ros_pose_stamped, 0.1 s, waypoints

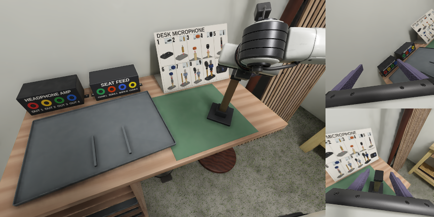R 512 -362 232, 62 -50 -61, -63 -78 0, 75. L 431 389 350, 95 -14 -28, -25 -88 -40, 128. Base. Head -13 46. Camera 149 -18 495, 68 -16 -72, -22 -97 0
right_pose: {position: {x: 0.5121, y: -0.3618, z: 0.2318}, orientation: {x: 0.846, y: -0.299, z: 0.416, w: 0.146}}
right_gripper: {position: 0.0753}
left_pose: {position: {x: 0.4307, y: 0.3891, z: 0.3496}, orientation: {x: -0.768, y: 0.229, z: -0.593, w: 0.083}}
left_gripper: {position: 0.1280}
base: {forward: 0.0000, left: 0.0000, turn_left: 0.000}
head: {pan: -0.226, tilt: 0.804}

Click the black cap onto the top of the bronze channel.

right_pose: {position: {x: 0.4990, y: -0.3706, z: 0.2580}, orientation: {x: 0.847, y: -0.301, z: 0.412, w: 0.149}}
left_pose: {position: {x: 0.4311, y: 0.3881, z: 0.3494}, orientation: {x: -0.768, y: 0.229, z: -0.593, w: 0.083}}
head: {pan: -0.210, tilt: 0.800}
